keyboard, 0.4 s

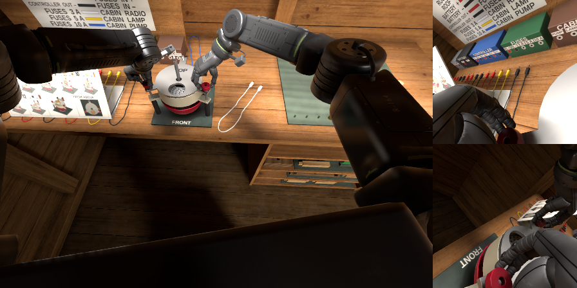R -35 455 489, -1 100 0, -99 -1 -15, 25, tips 13 21 105, 20 59 106, 5 58 105, -9 34 55, -18 33 50. L -239 454 501, 0 100 0, 74 0 -67, 25, tips 12 -18 105, 20 -56 106, 6 -57 106, -8 -34 56, -18 -33 50. Base. Camera 1443, 0 87 50, 100 0 0

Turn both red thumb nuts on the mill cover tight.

R> e38 x17 thumb 1 13 -4 index -1 -7 -2 middle 0 -6 -2 ring 0 0 -3 little 1 0 -3 L> r1 s1 e39 x18 thumb 0 -14 -3 index -1 4 -1 middle 0 6 -2 ring 0 0 -1 little 0 0 -2
